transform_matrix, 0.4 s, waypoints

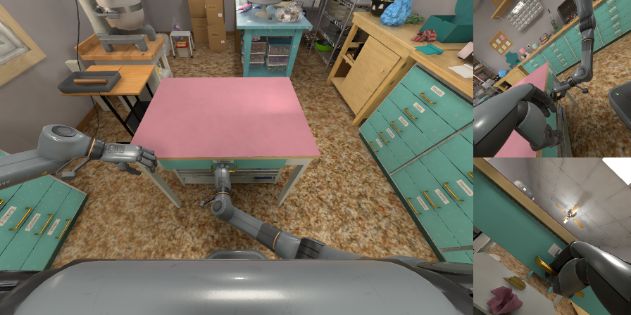R 529 78 11, 71 1 -71, 71 3 71, 0, tips 16 46 120, 24 52 123, 6 52 122, -13 50 119. L 419 332 206, 3 -14 -99, -28 95 -14, 36, tips 17 -21 124, 26 -73 124, 6 -73 124, -15 -73 121. Base. Head 0 54. Camera 124 1 697, 58 0 -81, 0 -100 0
right matrix: -0.026 0.708 0.706 0.529 1.000 0.030 0.007 0.078 -0.017 0.705 -0.709 0.011; gripper: 0.000; thumb: 0.016 0.046 0.120; index: 0.024 0.052 0.123; middle: 0.006 0.052 0.122; ring: -0.013 0.050 0.119
left matrix: -0.960 -0.280 0.026 0.419 -0.280 0.950 -0.135 0.332 0.013 -0.137 -0.990 0.206; gripper: 0.036; thumb: 0.017 -0.021 0.124; index: 0.026 -0.073 0.124; middle: 0.006 -0.073 0.124; ring: -0.015 -0.073 0.121
base: 0.000 0.000 0.000
head: -0.001 0.949

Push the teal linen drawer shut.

right matrix: -0.024 0.707 0.707 0.536 1.000 0.027 0.006 0.077 -0.015 0.707 -0.708 0.014; thumb: 0.021 0.069 0.107; index: 0.023 0.037 0.116; middle: 0.006 0.049 0.120
left matrix: -0.960 -0.279 0.027 0.418 -0.280 0.950 -0.134 0.332 0.012 -0.136 -0.991 0.207; index: 0.025 -0.073 0.124
head: -0.001 0.946
